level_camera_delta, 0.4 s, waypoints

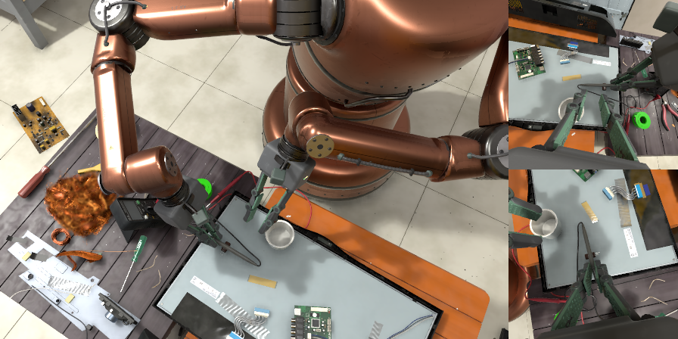R -114 965 320, 32 93 -19, -51 0 -86, 9. L -6 892 337, -37 82 -44, -76 0 65, 30. Camera 1020, -2 89 46, 100 2 0

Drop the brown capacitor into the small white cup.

R490478473502471505491 L444553494500501500500
